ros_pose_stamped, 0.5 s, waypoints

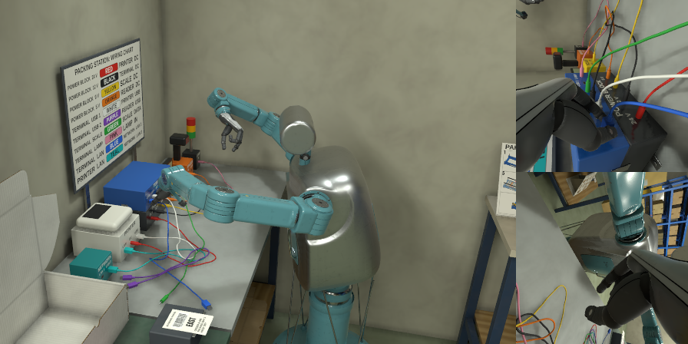R 425 -325 215, 21 54 -82, -94 35 0, 15, tips 15 26 124, 15 68 125, 6 44 74. L 673 -15 115, 65 -13 -75, 19 98 0, 2, tips 18 -36 123, 16 -60 125, 7 -45 63. Base. Camera 305 1677 974, 0 -92 -40, -100 -2 4
right_pose: {position: {x: 0.4251, y: -0.3253, z: 0.2154}, orientation: {x: -0.543, y: 0.784, z: 0.171, w: 0.249}}
right_gripper: {position: 0.0148}
right_thumb: {thumb_x: 0.0154, thumb_y: 0.0259, thumb_z: 0.1240}
right_index: {index_x: 0.0153, index_y: 0.0676, index_z: 0.1254}
right_middle: {middle_x: 0.0065, middle_y: 0.0438, middle_z: 0.0738}
left_pose: {position: {x: 0.6731, y: -0.0148, z: 0.1151}, orientation: {x: 0.091, y: 0.930, z: -0.033, w: 0.354}}
left_gripper: {position: 0.0017}
left_thumb: {thumb_x: 0.0183, thumb_y: -0.0357, thumb_z: 0.1234}
left_index: {index_x: 0.0159, index_y: -0.0603, index_z: 0.1251}
left_middle: {middle_x: 0.0065, middle_y: -0.0445, middle_z: 0.0635}
base: {forward: 0.0000, left: 0.0000, turn_left: 0.000}

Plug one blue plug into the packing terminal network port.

right_pose: {position: {x: 0.4272, y: -0.3250, z: 0.2153}, orientation: {x: -0.542, y: 0.784, z: 0.171, w: 0.249}}
right_gripper: {position: 0.0158}
right_thumb: {thumb_x: 0.0154, thumb_y: 0.0260, thumb_z: 0.1240}
right_index: {index_x: 0.0152, index_y: 0.0679, index_z: 0.1256}
right_middle: {middle_x: 0.0065, middle_y: 0.0438, middle_z: 0.0740}
left_pose: {position: {x: 0.6884, y: -0.0144, z: 0.1149}, orientation: {x: 0.107, y: 0.927, z: -0.042, w: 0.357}}
left_gripper: {position: 0.0006}
left_thumb: {thumb_x: 0.0211, thumb_y: -0.0717, thumb_z: 0.1038}
left_index: {index_x: 0.0236, index_y: -0.0239, index_z: 0.1041}
left_middle: {middle_x: 0.0065, middle_y: -0.0445, middle_z: 0.0633}
base: {forward: 0.0002, left: -0.0001, turn_left: 0.000}
